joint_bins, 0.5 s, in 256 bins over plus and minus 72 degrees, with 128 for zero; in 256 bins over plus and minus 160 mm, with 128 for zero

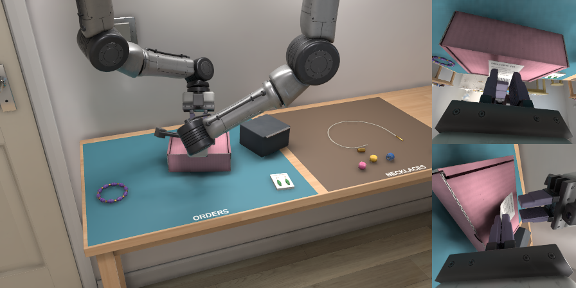R joints -3 4 -91 66 -60 -79 27, 151 33 87, 83 -5 -56, 56 -3 83, 0. L joints 12 7 -60 70 41 -94 47, 217 28 97, -57 4 -82, -6 -100 0, 24. Torso joints 763. Base. Camera -804 52 650, 85 -6 -52, -8 -100 -1

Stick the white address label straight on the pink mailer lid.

128 128 128 129 128 128 127 38 127 127 127 124 127 132 126 65 128 128 128 128
